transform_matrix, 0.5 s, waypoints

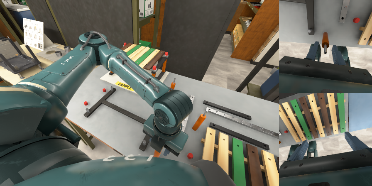R 329 -378 260, 0 0 -100, 0 -100 0, 110. L 256 52 123, -1 0 -100, -13 -99 0, 41. Base. Head 30 45. Camera 100 40 516, 62 35 -70, 49 -87 0
right matrix: 1.000 -0.001 0.000 0.329 -0.001 -1.000 0.000 -0.378 0.000 0.000 -1.000 0.260; gripper: 0.110
left matrix: 0.991 -0.135 -0.007 0.256 -0.135 -0.991 -0.002 0.052 -0.007 0.003 -1.000 0.123; gripper: 0.041
base: 0.000 0.000 0.000
head: 0.517 0.780

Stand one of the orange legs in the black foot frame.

left matrix: 0.991 -0.135 -0.004 0.256 -0.135 -0.991 -0.001 0.052 -0.004 0.001 -1.000 0.097
